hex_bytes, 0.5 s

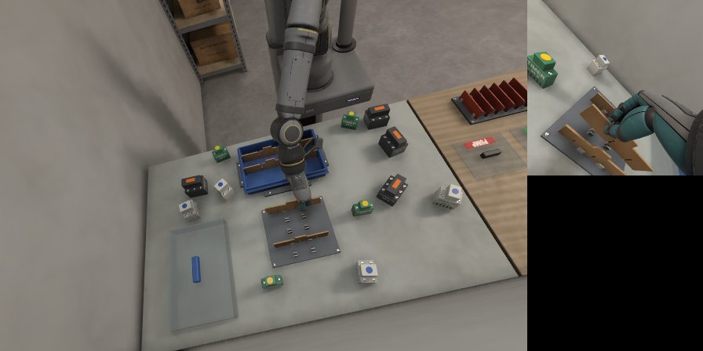R 1 669 266, 0 100 0, 15 0 -99, 0, tips 13 33 104, 18 44 105, 3 45 105. Base. Camera 773, -15 87 46, 99 17 0

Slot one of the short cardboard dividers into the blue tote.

6C064F7827F87FEC5AFFF800800800800800800800800800800800800
